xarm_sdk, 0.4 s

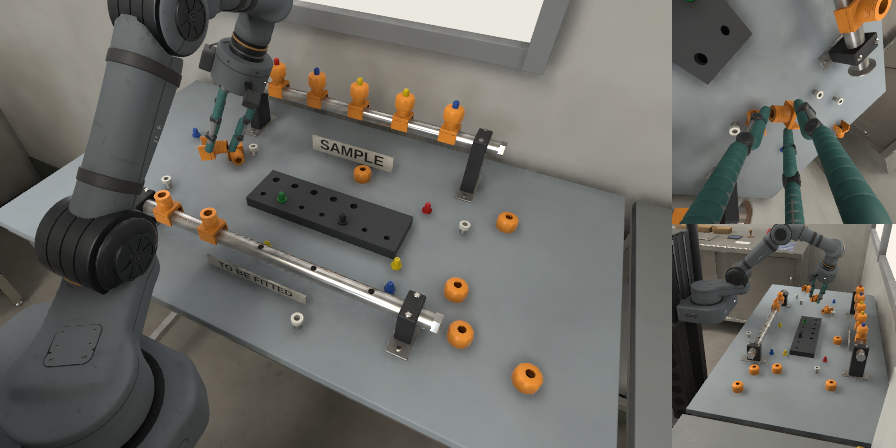R 564 195 94, -21 35 -91, -98 -2 22, 43. Base. Camera -3 -333 600, 64 30 -71, 43 -90 1
arm.set_servo_cartesian([564.0, 194.7, 93.5, 166.7, 20.5, -93.3])
arm.set_gripper_position(286)
base.move(0.0, 0.0, 0.0)

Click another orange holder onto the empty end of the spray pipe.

arm.set_servo_cartesian([527.2, 105.8, 124.1, 170.3, 2.5, -96.6])
arm.set_gripper_position(196)
